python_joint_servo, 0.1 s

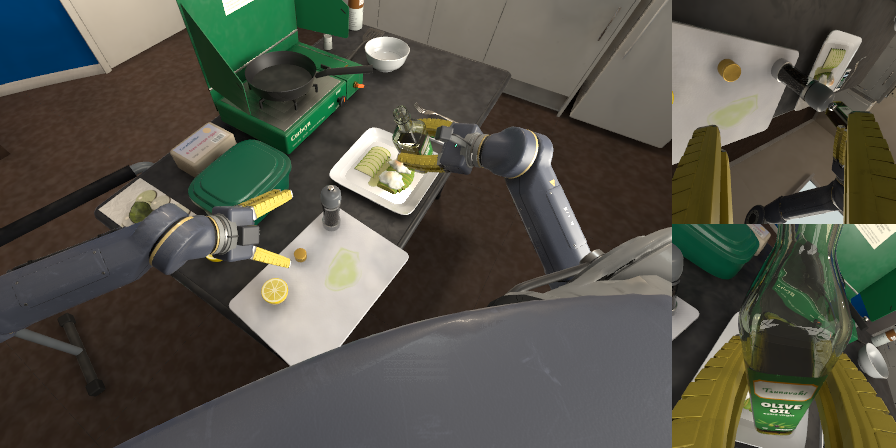R joints -7 34 19 119 -134 68 -78, 538 -413 205, 81 39 -43, 58 -64 51, 59. L joints 56 31 -85 122 -152 54 131, 457 -76 168, 22 -73 -64, 70 -35 63, 109. Camera 85 -29 732, 50 -22 -84, -40 -92 0
right.servo_j([-0.120, 0.594, 0.338, 2.078, -2.339, 1.185, -1.359])
right.gripper.move(0.059)
left.servo_j([0.976, 0.549, -1.486, 2.134, -2.644, 0.938, 2.292])
left.gripper.move(0.109)

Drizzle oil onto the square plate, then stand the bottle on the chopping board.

right.servo_j([-0.152, 0.589, 0.330, 2.138, -2.256, 1.255, -1.320])
right.gripper.move(0.049)
left.servo_j([0.976, 0.550, -1.486, 2.135, -2.646, 0.939, 2.293])
